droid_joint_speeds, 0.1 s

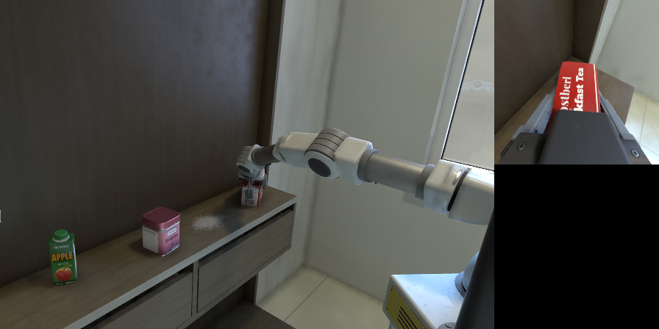R joints -43 84 -35 38 -15 34 74, 771 305 43, 73 -22 -64, -28 -96 0, 66. Torso joints 234. Camera -419 518 543, 93 -14 -33, -13 -99 7

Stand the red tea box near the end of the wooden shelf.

[0.00, -0.01, 0.00, 0.01, 0.00, -0.01, 0.00, 0.23, 0.000]
